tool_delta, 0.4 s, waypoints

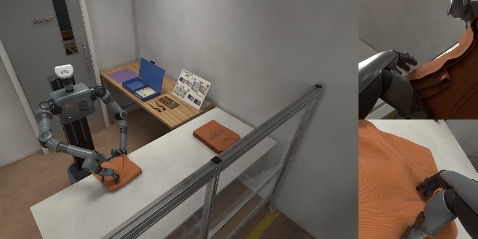R -464 1373 1095, 0 100 2, 97 0 22, 90, tips 17 -6 124, 29 101 125, 6 100 124, -17 96 121. L -413 1404 1323, 63 3 -78, -2 100 2, 96, tips 17 21 118, 30 -116 118, 6 -117 119, -19 -117 116. Base. Camera 2195, 1 60 80, 100 -2 0

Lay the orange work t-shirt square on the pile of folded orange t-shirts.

R500500501500500500499t500500500i500499500m500500500r500500500 L501498491500500500499t500494503i499511506m500511505r501510505 B500500500
